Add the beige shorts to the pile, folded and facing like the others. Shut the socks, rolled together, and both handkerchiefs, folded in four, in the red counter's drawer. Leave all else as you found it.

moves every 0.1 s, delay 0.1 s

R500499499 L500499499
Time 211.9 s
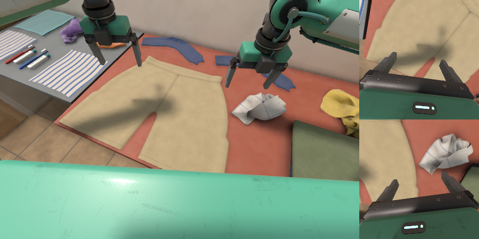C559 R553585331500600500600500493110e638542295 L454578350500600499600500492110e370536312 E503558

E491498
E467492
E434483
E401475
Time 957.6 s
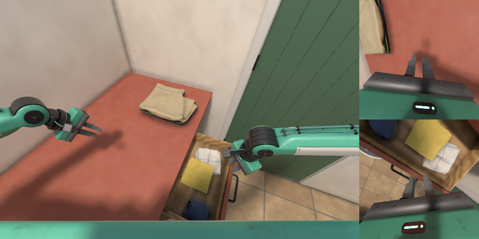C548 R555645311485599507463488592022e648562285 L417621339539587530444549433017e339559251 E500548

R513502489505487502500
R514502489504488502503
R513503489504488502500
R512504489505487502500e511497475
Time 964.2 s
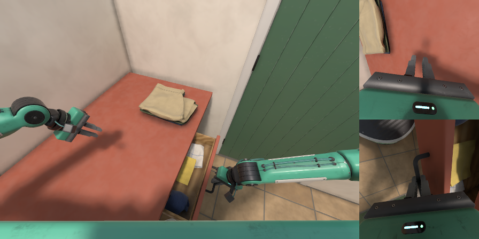C548 R540678308461591516416458535010e643585286 L417622339539587530444549433017e338559251 E500548

R479499507
R479499507
R480499507
R480499507
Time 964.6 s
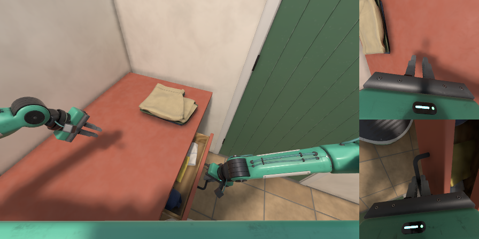C548 R531678311461591516416458535010e637588292 L417622339539587530444549433017e339559251 E500548

R480499507
R480499507
R480499507
R480499507
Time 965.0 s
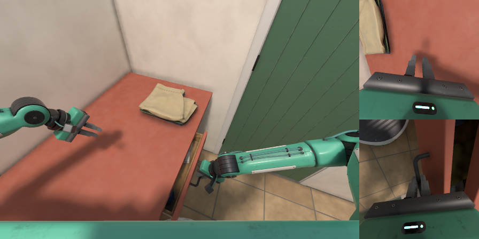C548 R523678315461591516416458535010e630591299 L417622339539587530444549433017e339559251 E500548

R482499506
R485499505
R487499504
R490499503
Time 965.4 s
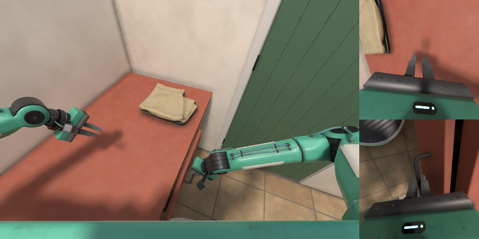C548 R516678318461591516416458535010e624593304 L417622339539587530444549433017e339559251 E500548

R492499502
R494499501
hold
hold
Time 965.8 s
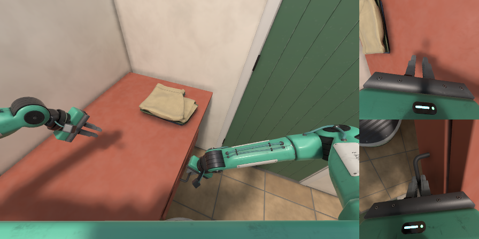C548 R512678320460590517417457535010e621594306 L418622339539587530444549433017e339559250 E500548

hold
hold
hold
hold
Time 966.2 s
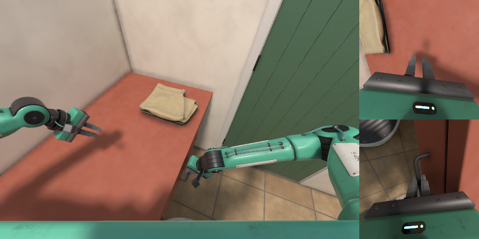C548 R511678320459590517417456535010e621594306 L418622339539587530444549433017e339559250 E500548

hold
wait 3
R504499496
R500499498
R498499499
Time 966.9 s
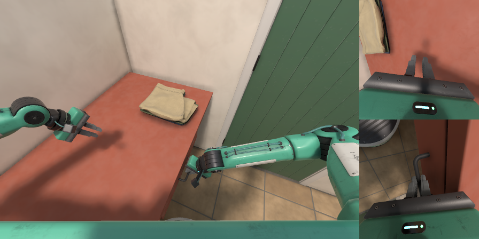C548 R511678320460590517417456535010e620595306 L418622339539587530444549433017e339559250 E500548

R496499500
R496499500
hold
hold
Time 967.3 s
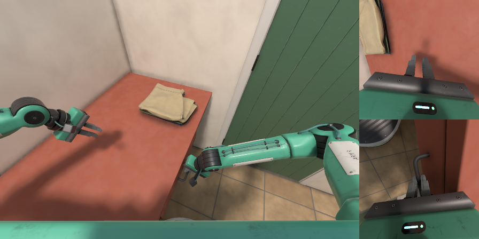C548 R509678321461591516416458535010e617595308 L417622339539587530444549433017e338559251 E500548

R498499499500500501510
R500499498500500501515
hold
R502499499 L501498498500500500503
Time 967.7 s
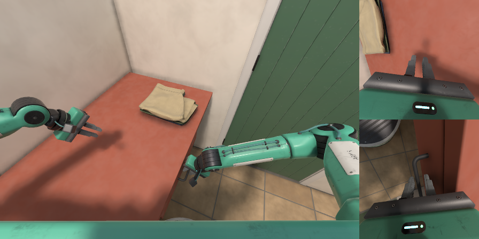C548 R510678320461591516416458535025e618595308 L417622339539587530444549433017e339559251 E500548

R504495498 L502496497
R505490498 L502493495499500501507
R507484497 L503490492499500502500
R509480496501500500505 L504488490499500502506
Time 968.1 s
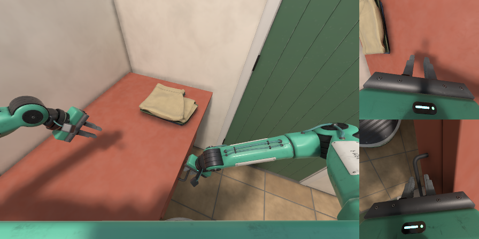C548 R511675320461591516416458535025e619593307 L418620338539587529444547432024e339559250 E500548

R512476494 L504484487498499502500
R515473493500500500506 L505481485498499503507
R518471493 L505481484498499504500
R519472492500500500507 L505481485498499503507
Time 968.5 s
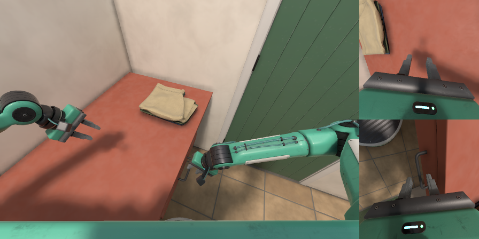C548 R516665318461591517416458535036e625587305 L419613332535590528442544431037e338558248 E500548

R520473491 L505481485498499503500
R520474491500500500505 L505481486498499503504
R519478492 L505483487498499503500
R516483493e515482489 L504486489498500502500
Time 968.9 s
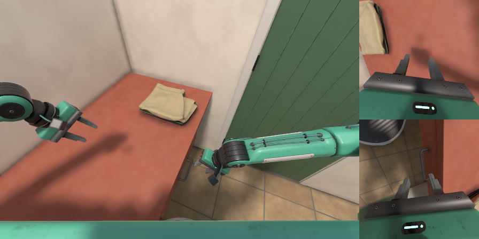C548 R525653314461591517416457535048e634579299 L421606327530592525442539429047e338557247 E500548

R512487494e511487491 L503490492499500501500
R509491495e509492492 L502493494499499501500
R505495497 L501496496
R502498499500500500503 L501497498500500500503
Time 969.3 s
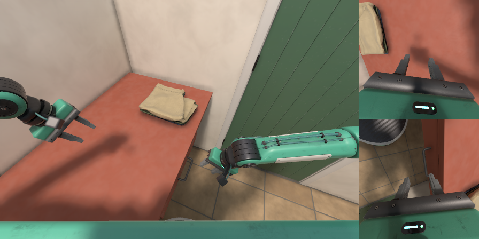C548 R529648312461591517416458535048e640574295 L422602324528593524442536427047e338557248 E500548

R500500500500500500503
R500500499
hold
R501499499
